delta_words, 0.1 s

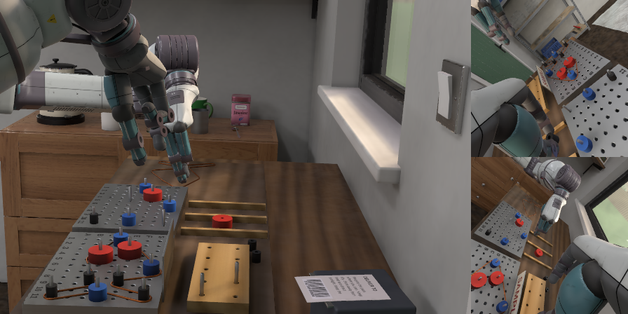R -118 220 893, 21 98 -2, 27 -4 96, 32, tips 21 22 153, 21 95 155, 8 54 92. L -92 348 1206, 20 98 -3, -2 3 100, 1, tips 21 -44 153, 24 -75 154, 9 -55 79. Camera 463, 1 25 97, 100 -4 0

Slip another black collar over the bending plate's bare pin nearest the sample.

R right 0 tipaway 0 close 1i500500500m500500500 L left 17 down 3 near 49 tipaway 0 close 1t501494499i501505499m500500500
